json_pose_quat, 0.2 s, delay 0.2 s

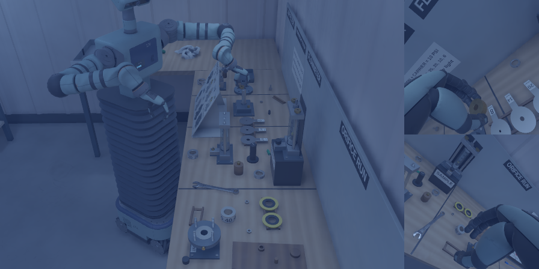R 469 -346 383, 0 0 -100, 94 34 0, 31, tips 13 18 104, 20 61 105, 5 61 106. L 505 223 274, 1 -1 -100, -73 -68 0, 19, tips 13 -22 104, 20 -53 106, 5 -53 105. Base. Camera 1368 -1248 1148, -50 66 -56, 81 58 -4
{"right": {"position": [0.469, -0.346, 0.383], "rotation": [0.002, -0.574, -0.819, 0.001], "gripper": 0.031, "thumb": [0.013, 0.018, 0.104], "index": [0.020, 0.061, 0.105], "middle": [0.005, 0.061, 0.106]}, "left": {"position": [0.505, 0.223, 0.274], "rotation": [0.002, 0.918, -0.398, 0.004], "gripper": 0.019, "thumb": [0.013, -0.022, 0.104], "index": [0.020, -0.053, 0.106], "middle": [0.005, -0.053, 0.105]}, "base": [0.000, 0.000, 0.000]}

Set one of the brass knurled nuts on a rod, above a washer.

{"right": {"position": [0.470, -0.348, 0.382], "rotation": [0.003, -0.574, -0.819, 0.000], "thumb": [0.012, 0.018, 0.105], "index": [0.020, 0.061, 0.106]}, "left": {"position": [0.505, 0.220, 0.275], "rotation": [0.002, 0.918, -0.398, 0.003], "gripper": 0.004, "thumb": [0.014, -0.032, 0.102], "index": [0.019, -0.046, 0.104], "middle": [0.005, -0.049, 0.104]}, "base": [0.021, -0.087, 0.108]}
